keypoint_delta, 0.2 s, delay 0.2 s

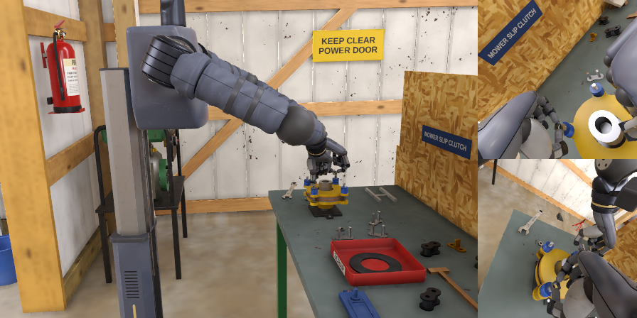R 246 425 1354, 0 100 0, 37 0 93, 5, tips 18 32 107, 18 59 109, 7 44 65, -10 42 57, -22 42 52. L 342 426 1467, 1 100 0, -96 1 27, 5, tips 18 -32 107, 18 -59 108, 6 -45 65, -10 -42 58, -22 -41 53. Base. Camera 553, -1 24 97, 100 3 0

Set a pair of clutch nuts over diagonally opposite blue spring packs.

R501504498501501506497501497t501504498i501495497m500500501r500500500l500500500 L501504499505500499495501501t499496498i501506497m500500500r500500500l501500500 B500500500
